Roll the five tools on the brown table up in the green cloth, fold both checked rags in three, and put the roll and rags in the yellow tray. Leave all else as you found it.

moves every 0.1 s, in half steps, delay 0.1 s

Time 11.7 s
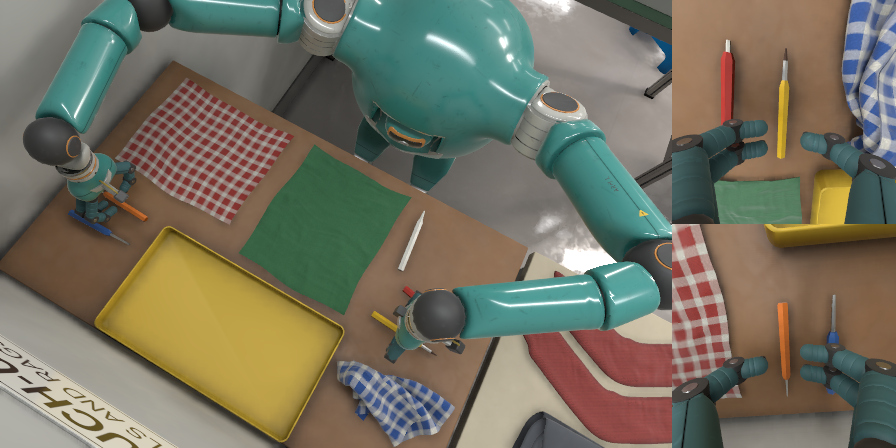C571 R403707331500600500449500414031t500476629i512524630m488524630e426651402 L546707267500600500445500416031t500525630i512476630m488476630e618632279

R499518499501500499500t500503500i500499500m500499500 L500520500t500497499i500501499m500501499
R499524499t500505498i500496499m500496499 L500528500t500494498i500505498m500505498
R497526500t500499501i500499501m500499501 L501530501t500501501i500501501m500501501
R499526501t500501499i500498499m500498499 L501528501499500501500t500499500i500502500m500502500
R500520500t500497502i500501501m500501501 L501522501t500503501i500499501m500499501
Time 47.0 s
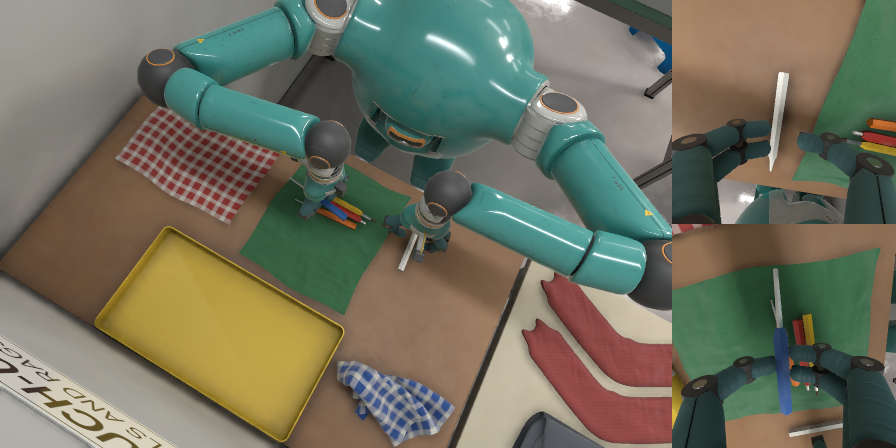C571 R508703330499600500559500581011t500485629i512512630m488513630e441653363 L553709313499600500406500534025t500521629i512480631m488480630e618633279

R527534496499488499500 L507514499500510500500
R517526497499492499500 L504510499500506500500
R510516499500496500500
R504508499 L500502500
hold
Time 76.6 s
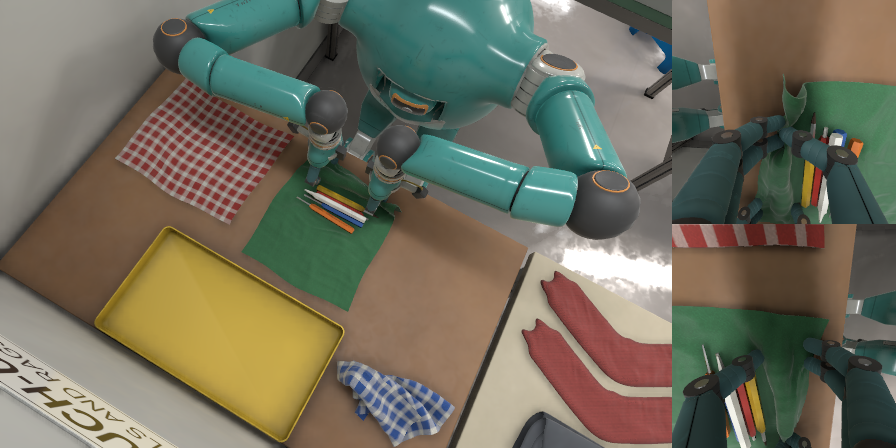C571 R508713354502600505549495587042t500470645i512529647m488529647e441661388 L537713337502600503451504413000t500504642i512493645m488494645e598629302

R500506500
Rt500500501
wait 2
Rt500502500i500498500m500498500
Rt500507499i500494499m500494499
Rt500501500i500499500m500499500
Rt500510498i500493499m500493499
Rt500515495i500488497m500488497
R500506500t500516495i500487497
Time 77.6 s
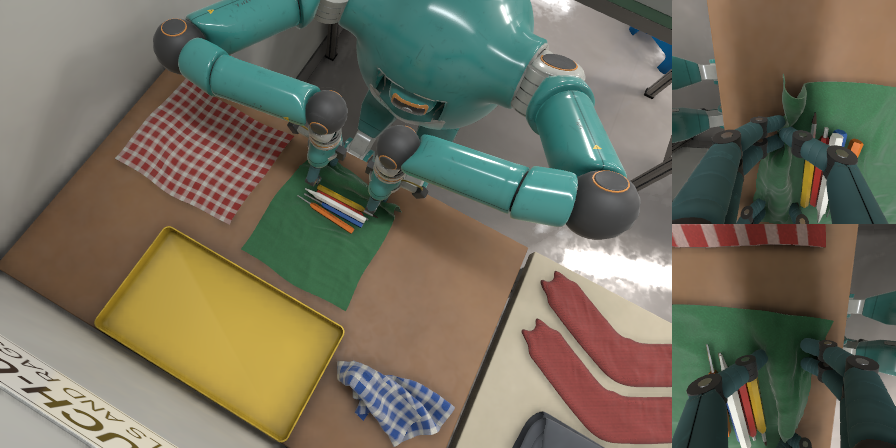C571 R508714354502600504549495587034t500474645i512526646m488526646e441661388 L537713337502600503451504413000t500504642i512493645m488494645e598629302

R500504500t500515495i500487496m500487496
R500502500t500506499i500493499m500494499
R500504500t500500502i500498501m500498501
R500506500t500496503i500502502m500501502
R500506500t500496503i500503502m500502502
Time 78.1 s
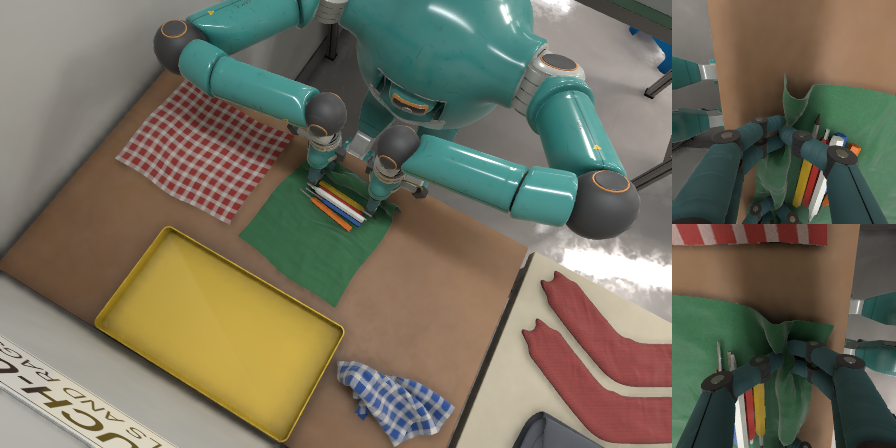C571 R508715354502600505549495587003t500491640i512511643m488512643e441662388 L537713337502600503451504413000t500504642i512493645m488494645e598629302

R500508500t500496503m500503502
Rt500495503i500504502m500504502
R500506500t500492503i500506502m500506502 L500500500
Rt500489504i500508503m500508503
R499506499t500488503i500509502m500508502
Rt500488503i500508502m500508502
Rt500488503i500507502m500507502
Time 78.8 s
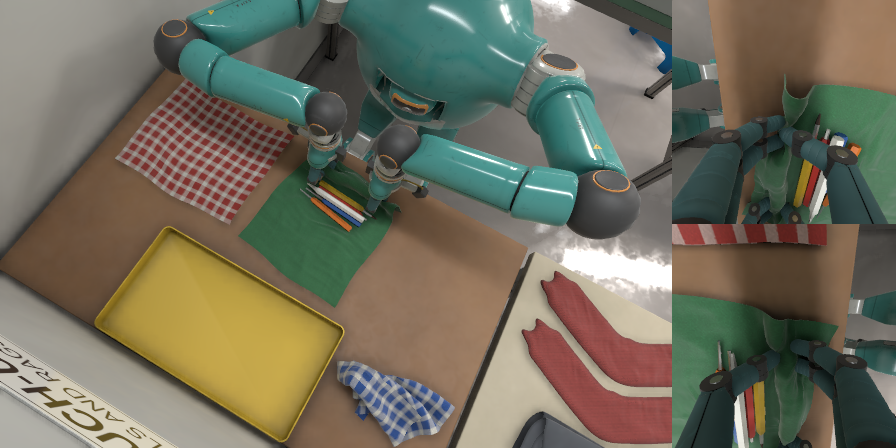C571 R508714354502600505549495587012t500487643i512516645m488516645e441661388 L537713338502600503451504413000t500504642i512493645m488494645e598629302

R500506500t500488504i500506502m500506502
Rt500488504i500505502
Rt500498502i500499500m500499500
R497508500t500507498i500491497m500491497
R497506500t500515494i500485495m500485495
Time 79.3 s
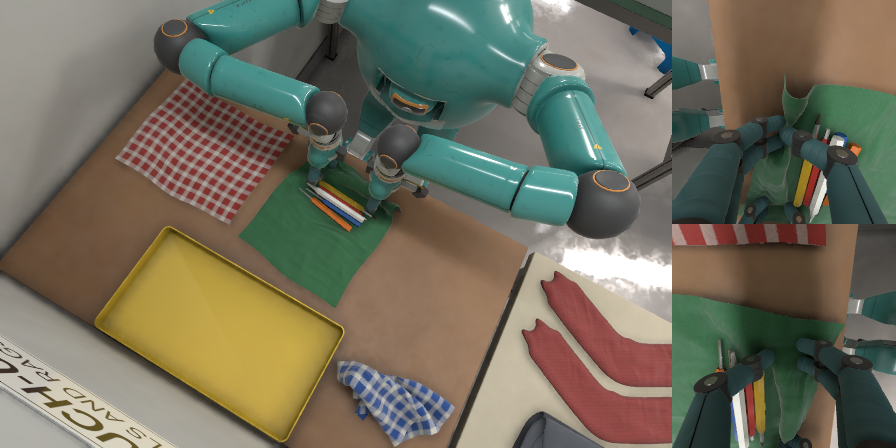C571 R508714354502600505549495587024t500481644i512522647m488522647e441661387 L537713338502600503451504413000t500504642i512493645m488494645e598629302

Rt500516494i500485495m500486495
R500504500t500516493i500486495m500486495
Rt500509497i500492498m500492498
R500502500t500502500i500497500m500497500
R500504500t500499502i500499501m500500501
R500506500t500497503i500501502m500501502
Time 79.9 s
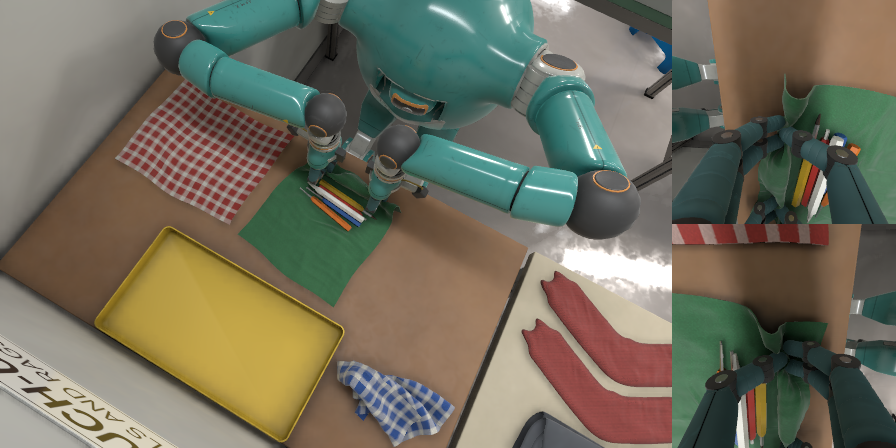C571 R508715354502600505549495587000t500494641i512507643m488508643e441662388 L537713337502600503451504413000t500504642i512493645m488494645e598629302

Rt500496503i500502502m500502502
Rt500495503i500503502m500503502
Rm500503502
R500506500i500503502
Rt500494503i500505502m500504502
R499506499t500495503i500503502
Rt500499501i500501501m500501501
Rt500501500i500499500m500499500
hold
R500506500t500505499i500495499m500495499
Rt500510496i500491497m500491497
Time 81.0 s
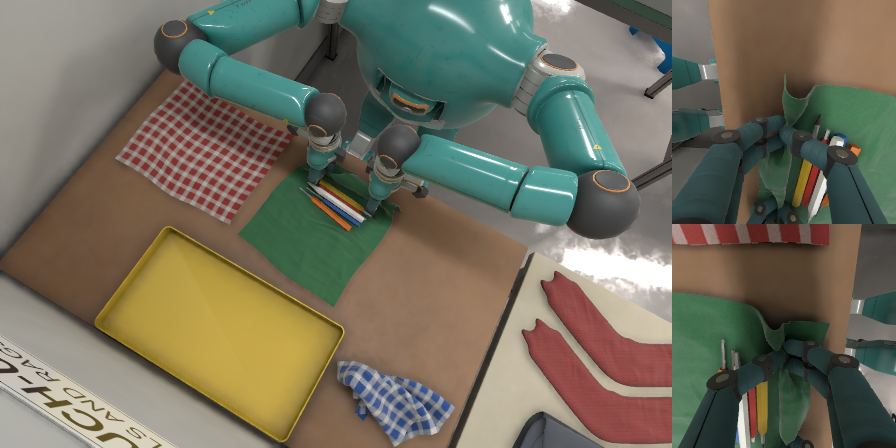C571 R508714354502600505549495587000t500494642i512508644m488508644e441662387 L537713338502600503451504413000t500504642i512493645m488494645e598629302

Rt500518490i500485493m500485493
R499506499t500522487i500481491m500482491
Rt500522486i500481490m500481491
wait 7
R497506500500502500500 L499498499500502500500
R497502500500504500500 L499496499500504500500
R497498500500504500500 L499492496501506499500
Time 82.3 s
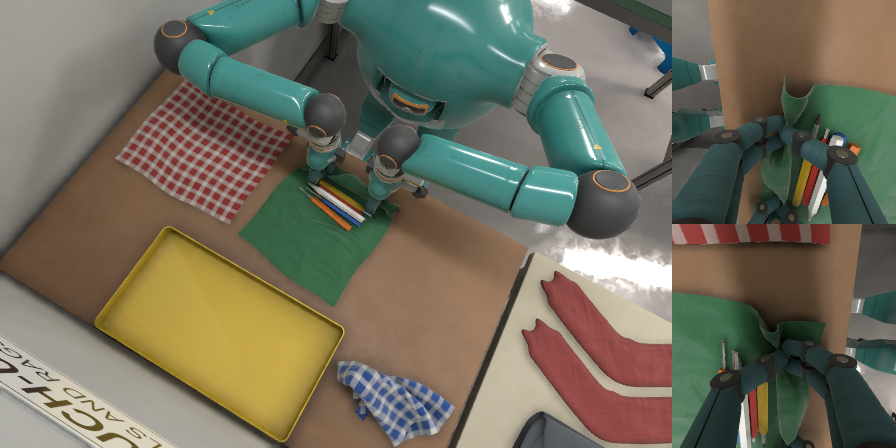C571 R507714353503600505549494587000t500496642i512506644m488507644e441662388 L537712337502600503450504413000t500504642i512493645m488494645e598629302

R499494499500506500500 L496488493503508500500
R499488499500508500500i500481490 L496486493504510499500
R499484499500508500500 L496486493503510497500
R497484497501508499500 L493486490503510497500
R496486496501508499500 L492488489504508496500
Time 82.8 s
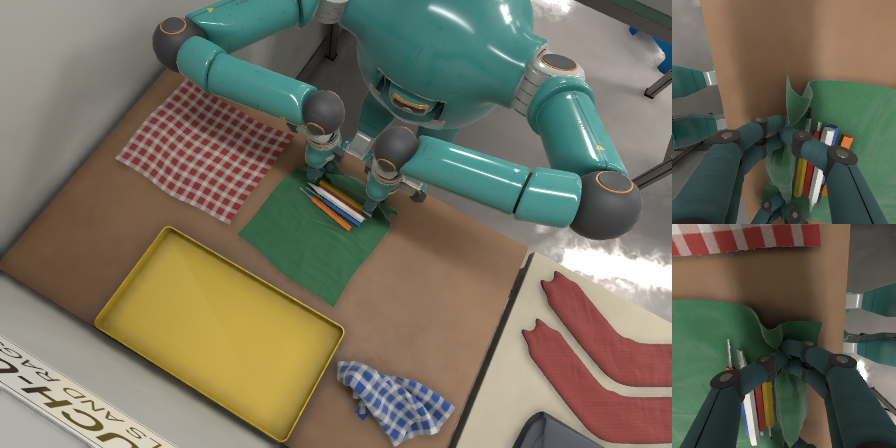C571 R507712353503600505555494583000t500496642i512506644m488507644e441660388 L536709336503600505444506418000t500504642i512493645m488494645e599629302

R496486496501508499500 L492490486506504497500
R494488494503506497500 L492492486507500496500
R493488493507502496500 L490494484506500494500
R492490491509500494500 L487494484506500494500
R490492490509500494500 L487496484507500496500
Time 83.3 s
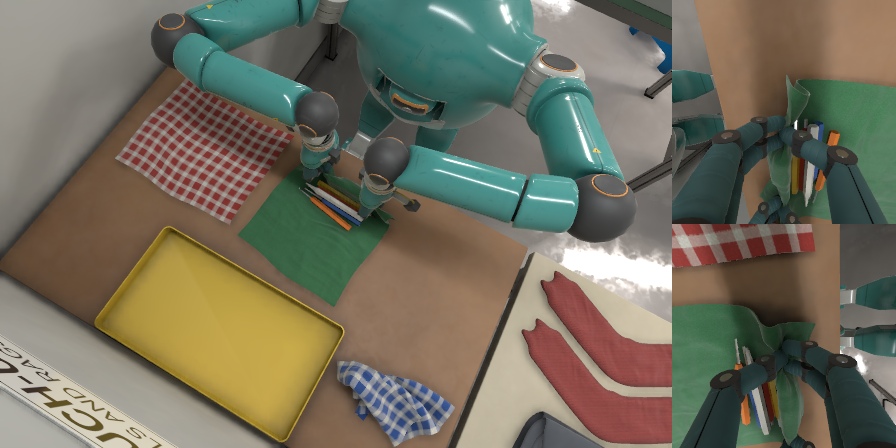C571 R506708351506599509559489580000t500496642i512506644m488507644e440659389 L534707332508599511442513420000t500504642i512493645m488494645e598630302

R490494490510500493500 L490496484509500494500
R492494489510500493500 L489498483506500494500
R490494487509500494500 L489498483506500494500
R489496489507500493500 L489498483506500494500
R489498489507500493500 L489500483507500496500
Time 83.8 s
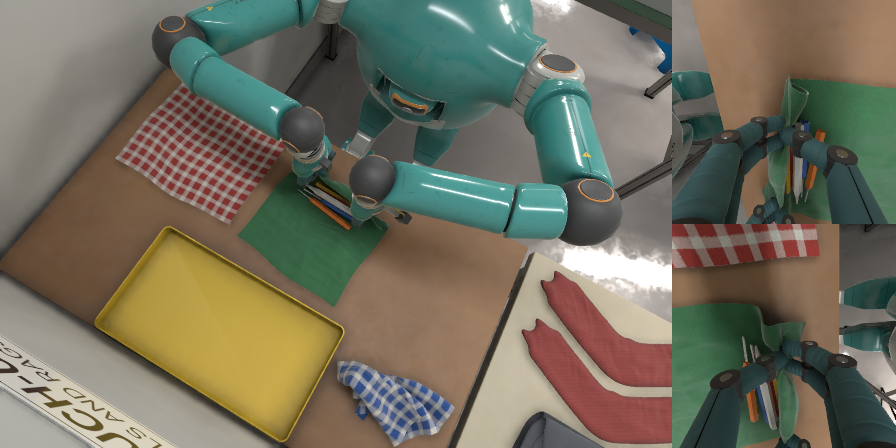C571 R503706348512598517558479579000t500496642i512506644m488507644e441660388 L531706328512598517443521421000t500504642i512493645m488494645e595633301

R489500489507500496500 L489502483507500496500
R490502487507500496500 L489502483507500493500
R490502487507500496500 L487502484507500493500
R489502489507500496500 L487502484507500496500e486504503
R490500490507500496500 L490502484506500497500
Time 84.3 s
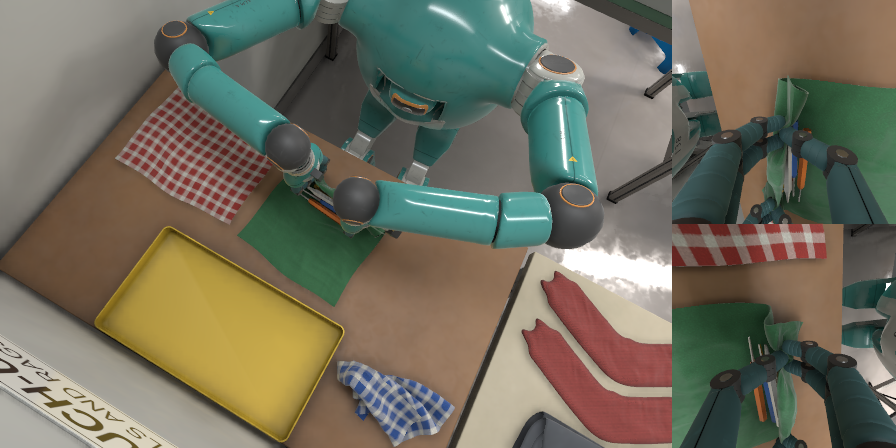C571 R501706345517596523556471577000t500496642i512506644m488507644e441661387 L527706323517595524444530423000t500504642i512493645m488494645e591636301

R492500491506500494500 L493502487504500496500
R493502493 L494502491
R496502496501500499500 L496500493501500499500
R499500499
hold
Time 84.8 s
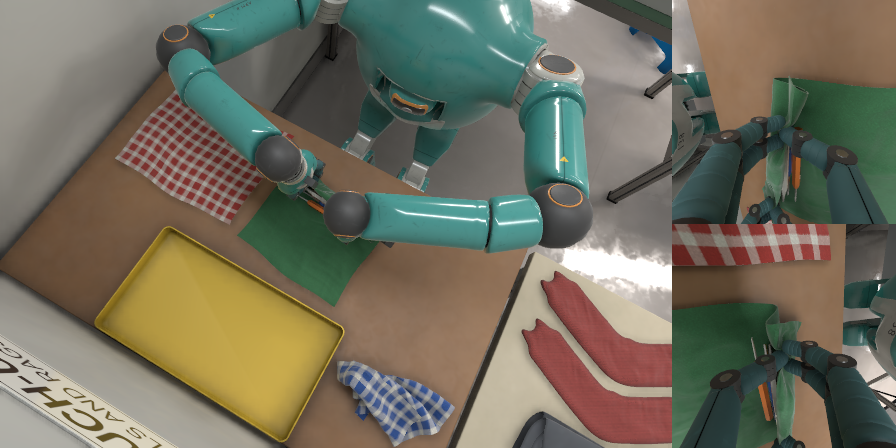C571 R499707343520594527555466576000t500496642i512506644m488507644e442663386 L526706321520594528445534424000t500504642i512493645m488494645e588637301

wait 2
R499500499501500499500 L500500500501500499500
R497500497504500499500 L497502497503500497500
R496502493506500497500 L494502494504500496500
R494502491507500496500 L494502491506498494500
R494504489509500494500 L493504490509500494500
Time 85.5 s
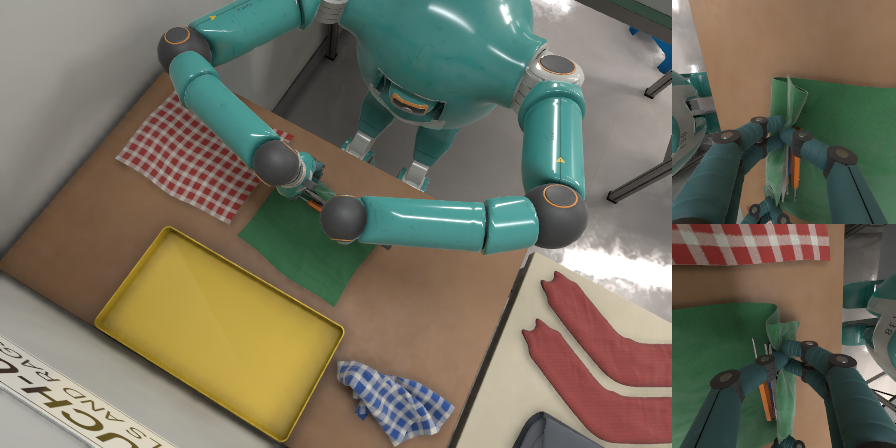C571 R499707342521593530555464575000t500496642i512506644m488507644e443663385 L525706320521593530445537425000t500504642i512494645m488494645e586638301

R493504487510500493500e507502490 L490506490510500493500
R492504486511500492500e509498489 L489506489510500490500
R492504486511500492500e509496489 L490506490510500490500
R493506487511500492500e509498489 L492508489511500492500
R493508487513500490500e510500487 L492510489513500490500
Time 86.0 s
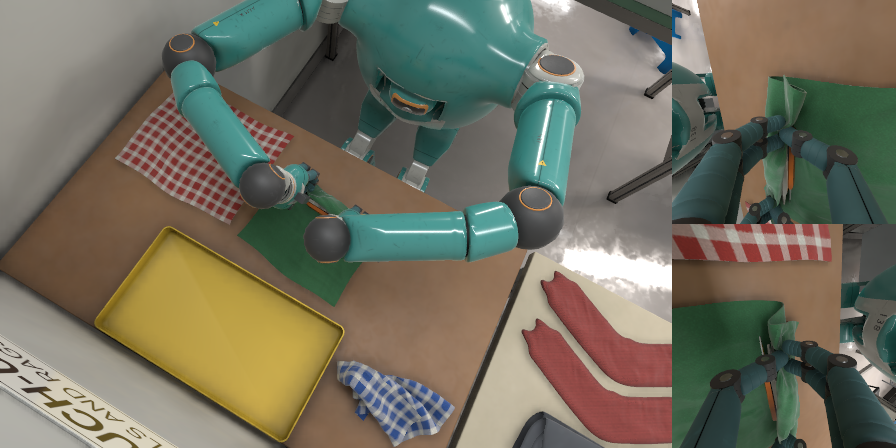C571 R497708339527588539552453571000t500496642i512506644m488507644e445664382 L523708318528588538448547428000t500504642i512494645m488494645e580643302

R493508490513500490500e510500487 L494510491513500490500
R494508491511500492500e509500492 L494510494510500493500
R497506494506500494500e507496490 L496506496507500496500
R499504496503500497500e503494497 L497504497504500496500
R499502499e501496499
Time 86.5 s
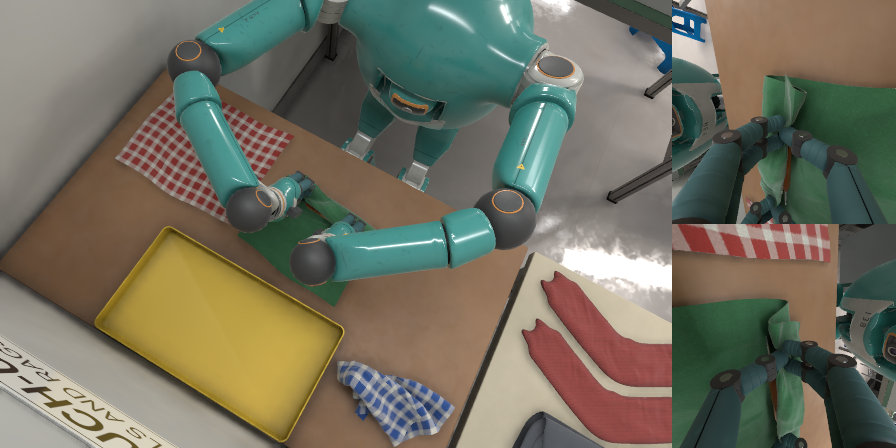C571 R496709337534582547548442566000t500496642i512506644m488506644e447663379 L521710316534582547452558434000t500504642i512494645m488494645e574649304

Re500498500
hold
hold
Rt500519489i500483492m500484492
Rt500514493i500487495m500488495
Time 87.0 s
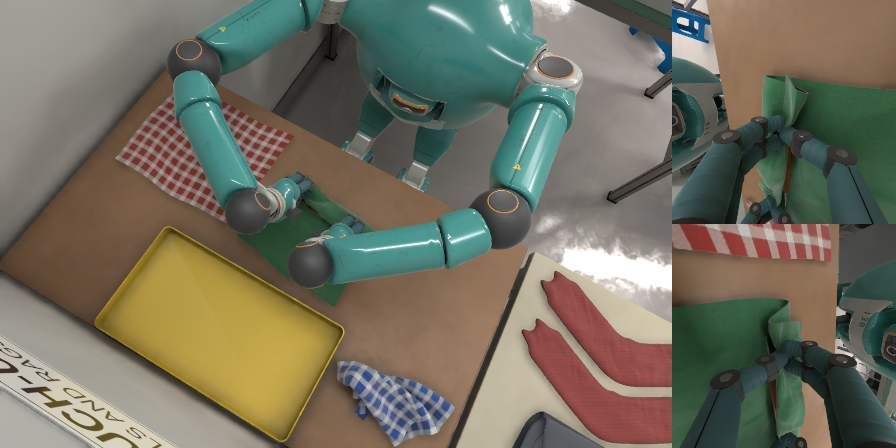C571 R495710337534581547548442566000t500496642i512506644m488506644e448663379 L521710316535581548453559434000t500504642i512494645m488494645e573650304

hold
Rt500514492
Rt500511494i500489496m500490496
Rt500508496i500492497m500493497
hold
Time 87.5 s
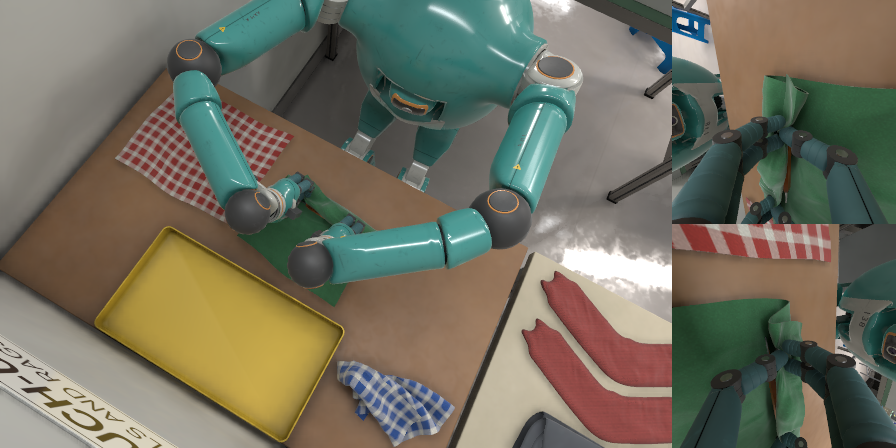C571 R495710337534581547548442566000t500496643i512506645m488507645e447663379 L521710316535581547453559434000t500504642i512494645m488494645e573650304

Rt500508496 Lt500487493m500511495
Rt500501499i500499499m500499499 L500498500t500496498i500504497m500504498
R499498499t500489502i500510501m500509501 L500498497499500501500t500510502i500492500m500492501
R499496499t500481502i500516501m500516501 L500496497t500519503i500484501m500484502
R499494499499500501500t500480503i500517502m500516502 L499494499497500503500t500522504i500483502m500483502
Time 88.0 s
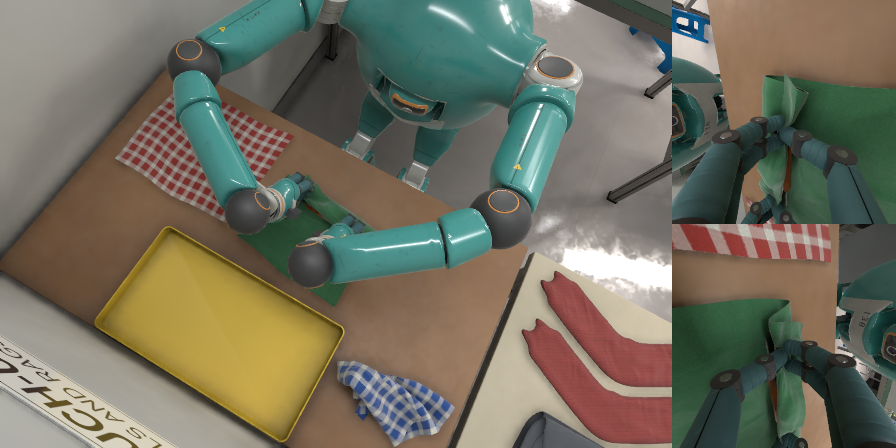C571 R495709337534581547548442566000t500494643i512508645m488508645e448663379 L521710315534581547453558434000t500505642i512492645m488493645e573650304

R499494496497500503500t500488501i500510501m500510501 L497492497t500514502i500488501m500488501
R499494496 L497492497497500503500t500505501i500495501m500495501
R499496499499498501500t500499500 L499496499i500499500m500499500
R499496499
L500498500
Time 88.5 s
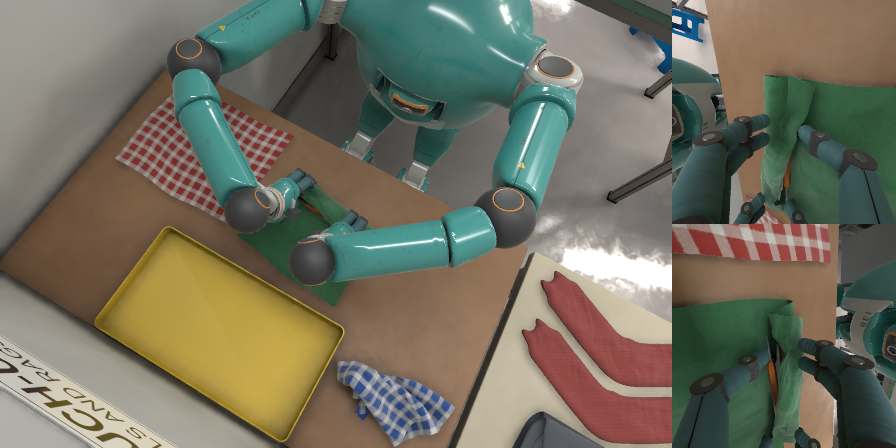C571 R495708336533582546548443567031t500475645i512523647m488523647e448662378 L521708315533583545451556433031t500524646i512477647m488477647e574648304

Rt500501500
hold
hold
R500496500496500501500t500495500i500505500m500505500 L500496500497500503500t500505500i500495500m500495500
R500492500493500504500t500486500i500514500m500514500 L499492499493500504500t500513500i500487500m500487500
R500482500487502510500t500485500i500514500m500514500 L500484500489500508500t500514500i500486500m500486500
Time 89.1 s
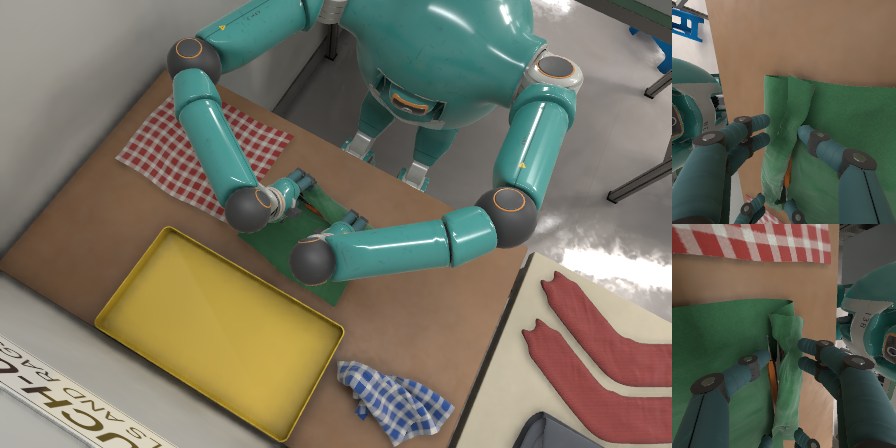C571 R495708336532583545548444568031t500475645i512524647m488524647e448661379 L521708315532583545451555433031t500525646i512476647m488476647e574647304

R499478499481502513500t500498500i500502500m500502500 L500480500484500513500t500502500i500498500m500498500
R501474501479500515500t500495500i500505500m500505500 L503476503479500515500t500505500i500495500m500495500
R504474504476500518500t500489500i500512500m500512500 L504476507476500518500t500511500i500488500m500488500
R510480507473500518500t500486500i500515500m500515500e488464522 L507482513474500519500t500515500i500485500m500485500
R514486511473500518500 L510488519474498519500
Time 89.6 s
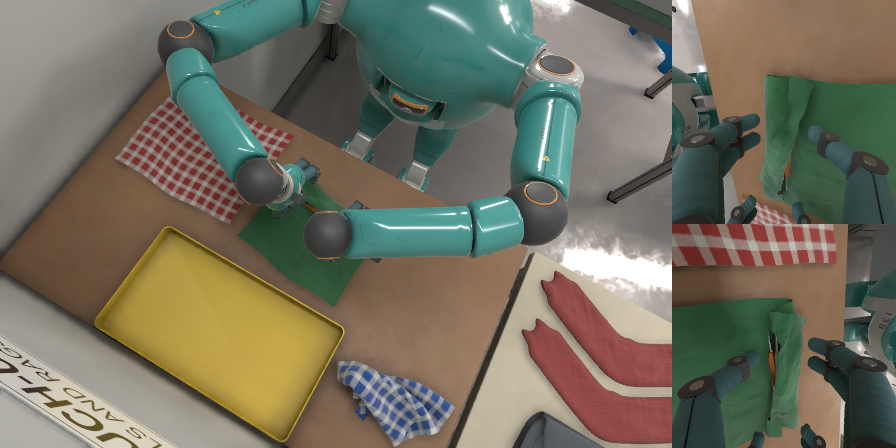C571 R495702335522593530554463575058t500462646i512537647m488537647e445655383 L521703315522593530445537425057t500538646i512463647m488464647e582639303

R515490513476500518500t500495500 L511490523476500518500
R517492514476500518500 L512492524476500518500
R515494513477502517500 L514494523477500517500
R514494511480502514500 L511494520481500515500
R508496509487500510500 L507496513487500510500
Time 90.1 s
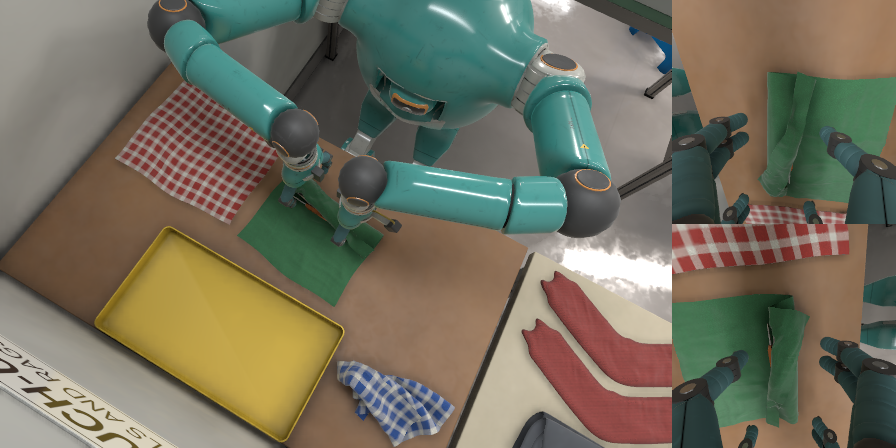C571 R499699338505600506559492581079t500451646i512548647m488548647e443648388 L524700320505600507442508419079t500549646i512452647m488453647e593629303

R506498506491500506500 L504498507491500506500
hold
hold
L500500500
hold
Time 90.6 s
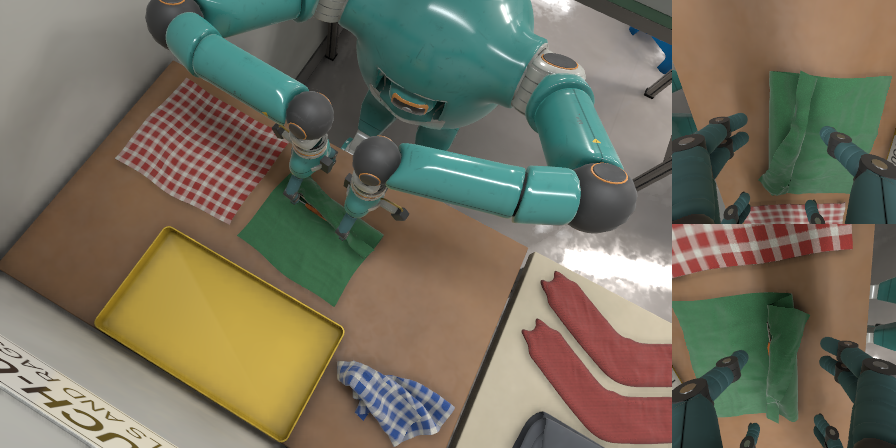C571 R500699339501600499559500581080t500451646i512548647m488548647e443647388 L524700322500600500442500419080t500549646i512452647m488452647e596626304

Rt500505500i500497500m500496500
R500500500501502501500t500513500i500489500m500489500
R500500503501508501500m500488500
R500502506500516500500t500510500i500489500m500488500
R497504508500524500500t500511500i500488500m500488500
R496504510500530500500t500511500i500488500m500488500
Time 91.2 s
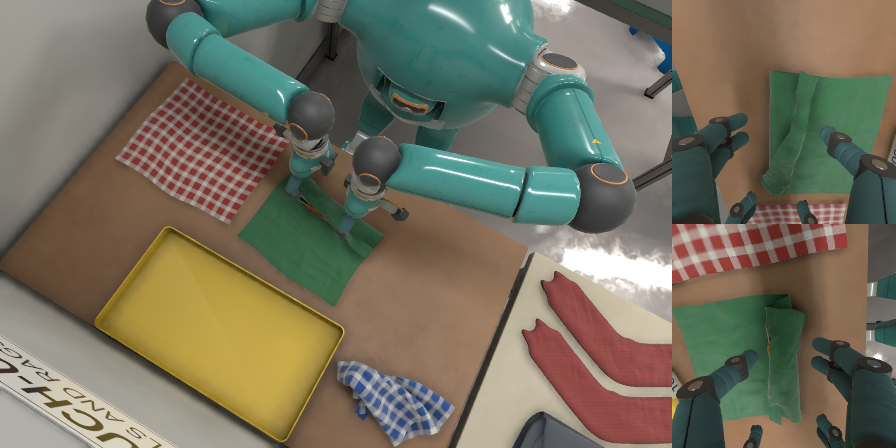C571 R500699340500600500564500577057t500463646i512538647m488537647e443646388 L524700322500600500442500419080t500549646i512452647m488452647e596627304

R497504511500534500500t500505499i500496499m500496499e496488513
R496504513500534500500t500515496i500488497m500488497e496490513 Le499494504
R496502513500536500500t500504499i500497499m500497499
R497502511500536500500t500512497i500490498m500490498
R497504511500534500500t500495502i500501501m500502501
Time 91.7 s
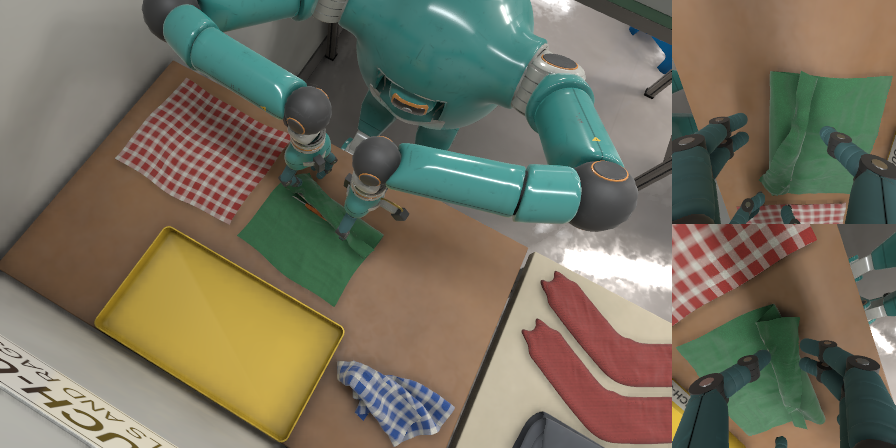C571 R499700343500600500584500554027t500479644i512524645m488523645e441645391 L524699322500600500442500419080t500549646i512452647m488452647e596626304

R496504513500534500500
R496504513500536500500
R497504511500536500500
R497504511500534500500
R497504511500534500500e497490511
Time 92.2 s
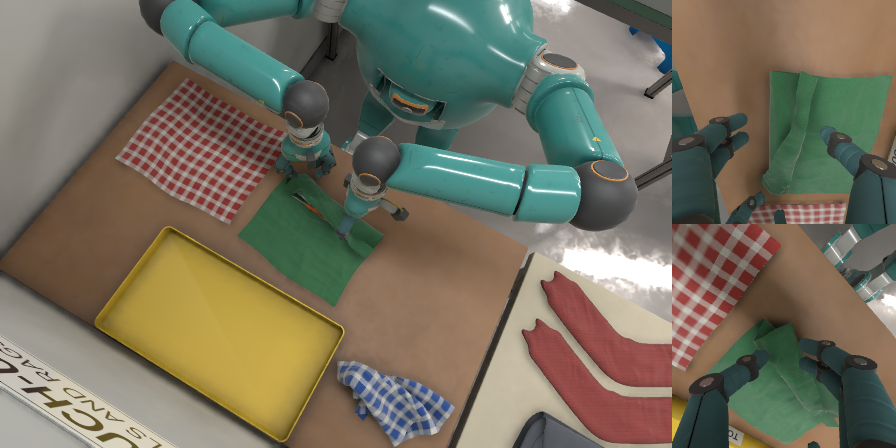C571 R498701346500600500597500523033t500474646i512524646m488524646e440645394 L524700322500600500442500419080t500549646i512452647m488452647e596626304

R496504513501534501500
R496504513501536501500
R496508513501536499500
R497512511501534499500
R498514513504534499500
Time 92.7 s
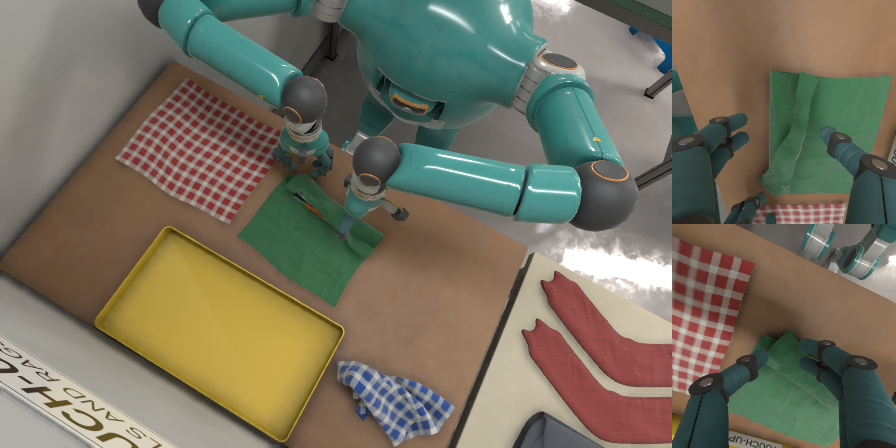C571 R497702350500600500600500490033t500474646i512524646m488524646e439643397 L524700322500600500442500419080t500549646i512452647m488452647e596626304

R500518511507534499500
R500522511509534497500
R498522510507530496500
R497518508506526497500
R500512506504518499500
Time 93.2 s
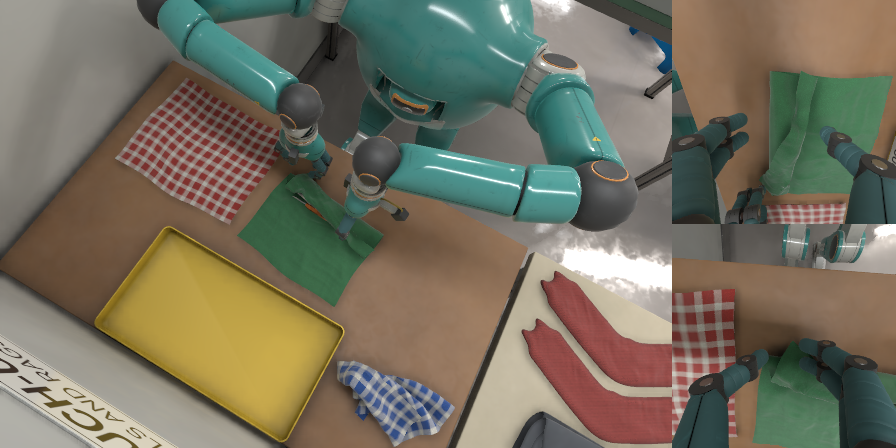C571 R496707353503600506592500460033t500474646i512524646m488524646e438646398 L524700322500600500442500419080t500549646i512452647m488452647e596626304

R500508503503510500500
hold
R500500500500502500500
hold
hold
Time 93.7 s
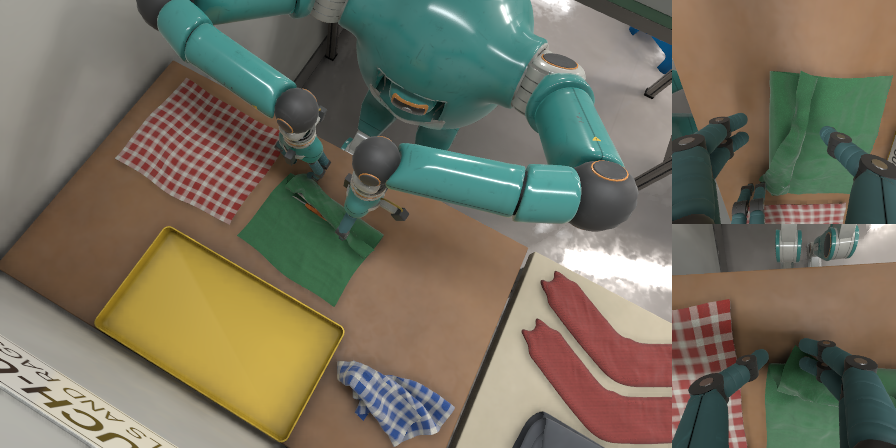C571 R496709354504600508587501451033t500474646i512524646m488524646e437647398 L524700322500600500442500419080t500549646i512452647m488452647e596626304

R500502500
R499506501
R499510501e499496504
R497514503
R497514503
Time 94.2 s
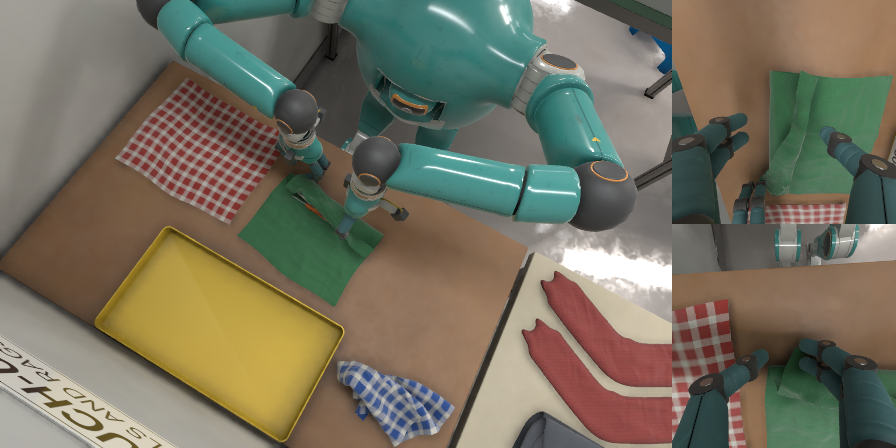C571 R496711354504600508587500451033t500474646i512524646m488524646e437646398 L524700322500600500442500419080t500549646i512452647m488452647e596626304

R497514503
R499512501
hold
R499502499
hold
Rm500501501
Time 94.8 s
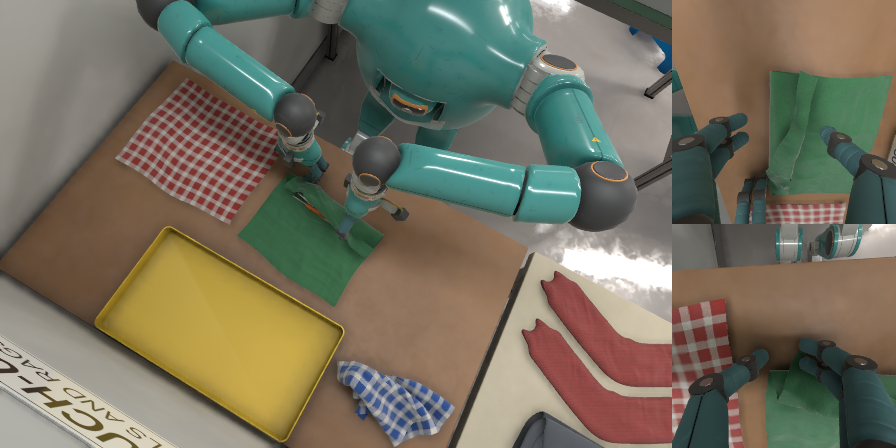C571 R496713354504600508587500451033t500474646i512524646m488524646e437648399 L524699322500600500442500419080t500549646i512452647m488452647e596626304

hold
hold
R500502500
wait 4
R501502501
R500502503m500502500
R501502504
R503502509
R504502510
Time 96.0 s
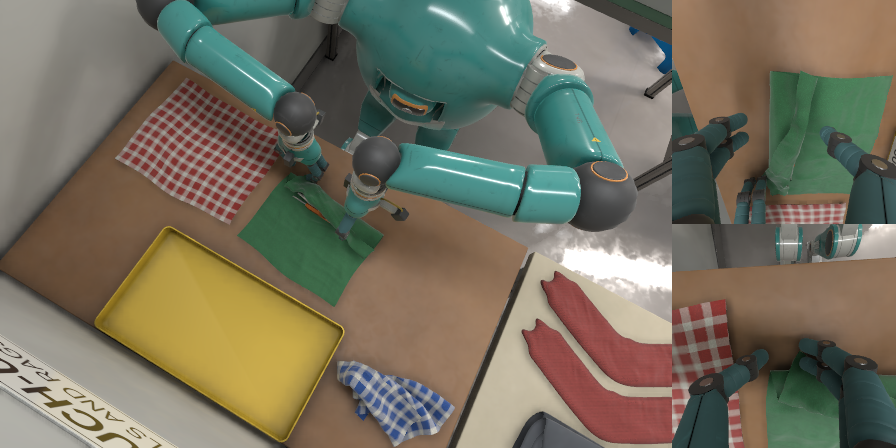C571 R496713355504600508587500451034t500474646i512524646m488525646e437648399 L524700322500600500442500419080t500549646i512452647m488452647e596626304

R504500513m500501501
R504500513
R504502513
R504502513
R505500514
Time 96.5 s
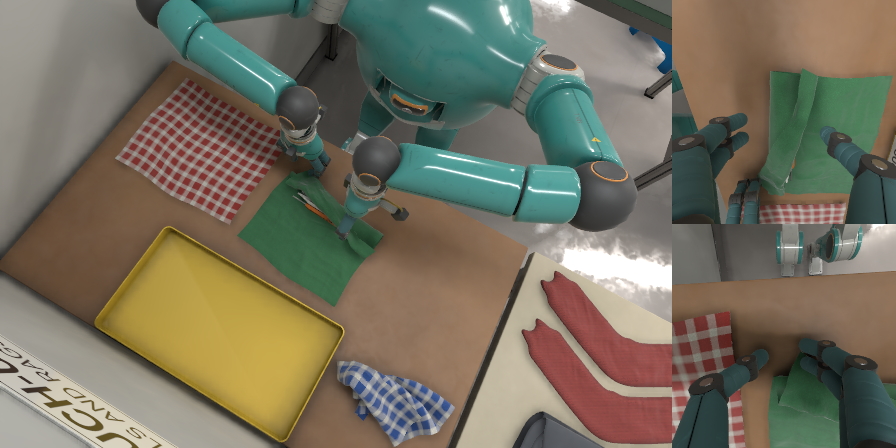C571 R497713358504600507587500451034t500474646i512524646m488526647e436647400 L524700322500600500442500419080t500549646i512452647m488452647e596626304

R505500514
R504502513
R503502511m500499500
R504500510
R503500509
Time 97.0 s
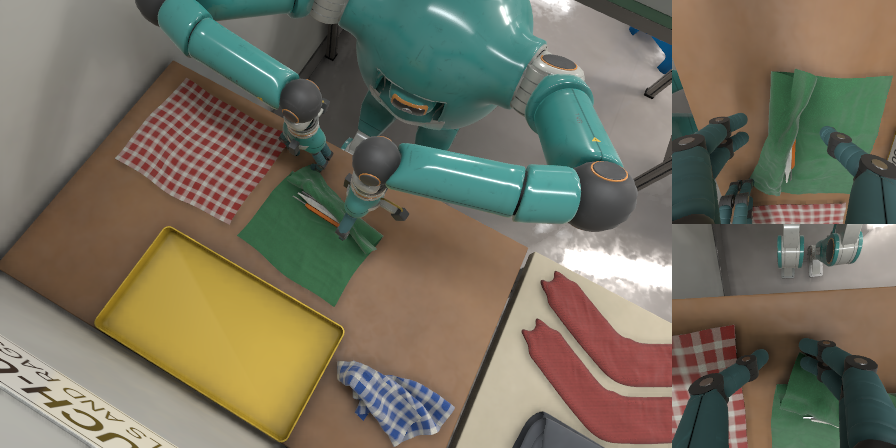C571 R498713361504600507587500451034t500474646i512524646m488526647e436647401 L524699322500600500442500419080t500549646i512452647m488452647e596626304

R503500506
hold
R501502501
hold
hold
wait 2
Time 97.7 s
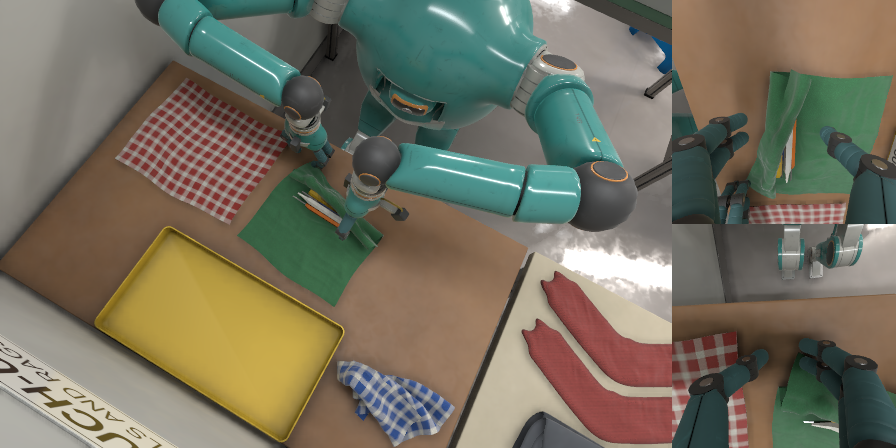C571 R499713363504600508587500451034t500474646i512524646m488525647e436647402 L524700322500600500442500419080t500549646i512452647m488452647e596626304

R500498500
R499492499t500497500i500504500m500503500
R499486496m500504500
R502484493499500501500m500503500
R503488483494500503500
R506492475493500504500
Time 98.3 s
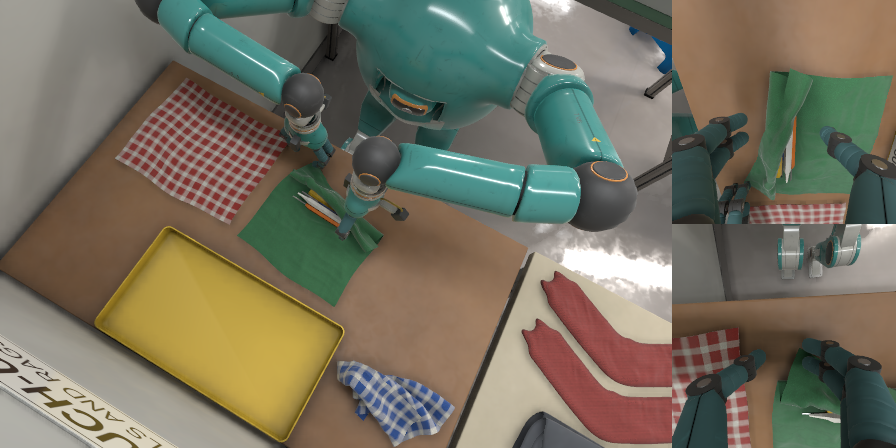C571 R499710361503600507587500451040t500471646i512528646m488528647e436646402 L524699322500600500442500419080t500549646i512452647m488452647e596626304

R505494473493500504500
R505496476493500504500
R504498482494500503500
R503498489496500501500
hold
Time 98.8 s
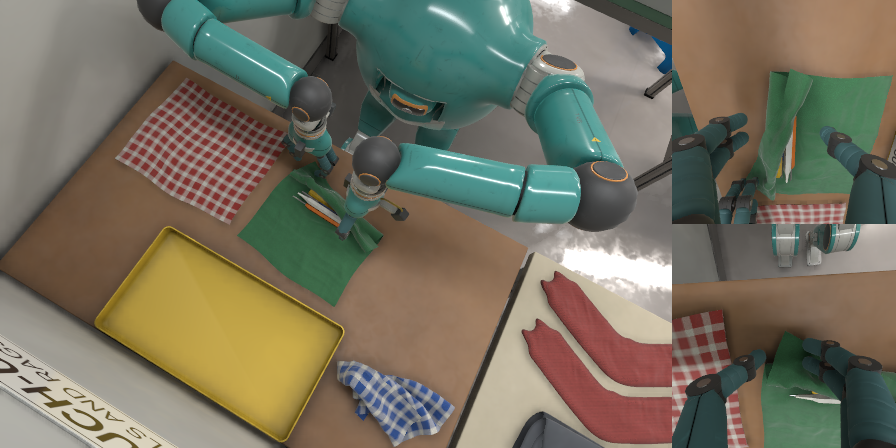C571 R500709355500600501587501451040t500471646i512528646m488528647e438645397 L524700322500600500442500419080t500549646i512452647m488452647e596626304

hold
hold
R501502499t500501500m500499500
R504502496500500497500t500509498i500494499m500493498
R509504492499500496500t500504500i500497500m500496500
R511504489500500494500t500507498i500495499m500494499
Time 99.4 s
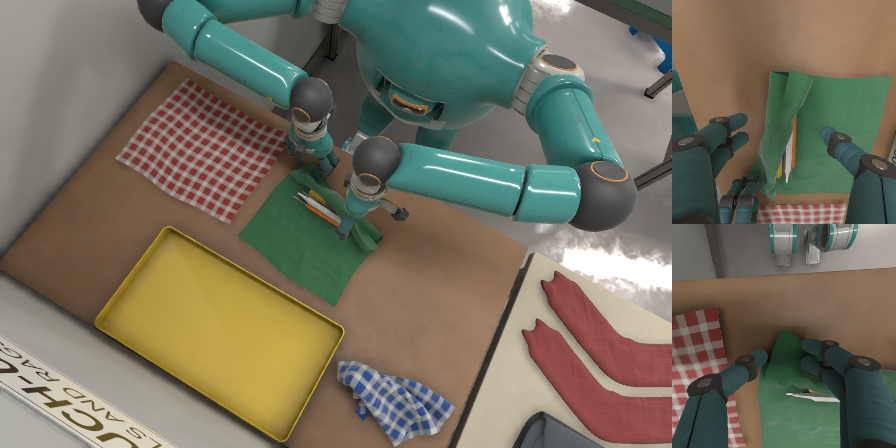C571 R500709354501600500587499451033t500475645i512526646m488525646e438645397 L524700322500600500442500419080t500549646i512452647m488452647e596626304

R514508486499500493500t500515495i500488497m500488497
R513510485499500493500t500498501i500499501m500501501
R510512490m500503501e502502493
R504514496
R501512499t500496501
